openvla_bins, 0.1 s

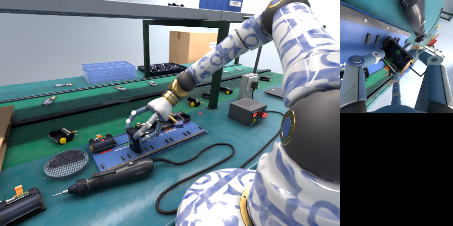R -110 69 605, -67 72 -16, -51 -60 -61, 61, tips 0 -37 147, 34 19 147, -34 19 147. Base. Camera 399, 3 -90 -44

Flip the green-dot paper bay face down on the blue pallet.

128 128 128 128 128 128 82 128 126 128 130 129 128 126 129 128 128 128 128
